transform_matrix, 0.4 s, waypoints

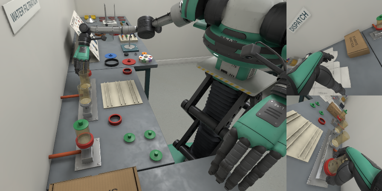R 462 -557 91, 9 -3 -100, 54 84 2, 66, tips 15 6 124, 21 87 125, 4 87 125, -12 88 122, -26 86 110. L 440 270 287, 1 0 -100, -100 0 -1, 96, tips 15 12 123, 21 -106 124, 4 -106 125, -13 -107 122, -28 -104 102. Camera 714 330 585, -48 -64 -60, -82 57 3
right matrix: -0.840 0.535 0.090 0.462 0.535 0.844 -0.030 -0.557 -0.092 0.023 -0.996 0.091; gripper: 0.066; thumb: 0.015 0.006 0.124; index: 0.021 0.087 0.125; middle: 0.004 0.087 0.125; ring: -0.012 0.088 0.122; little: -0.026 0.086 0.110
left matrix: 0.000 -1.000 0.008 0.440 -1.000 0.000 0.003 0.270 -0.003 -0.008 -1.000 0.287; gripper: 0.096; thumb: 0.015 0.012 0.123; index: 0.021 -0.106 0.124; middle: 0.004 -0.106 0.125; ring: -0.013 -0.107 0.122; little: -0.028 -0.104 0.102

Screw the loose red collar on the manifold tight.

right matrix: -0.839 0.536 0.091 0.462 0.535 0.844 -0.033 -0.558 -0.095 0.021 -0.995 0.088; gripper: 0.053; thumb: 0.015 0.015 0.124; index: 0.021 0.079 0.125; middle: 0.004 0.079 0.125; ring: -0.012 0.079 0.122; little: -0.027 0.083 0.109
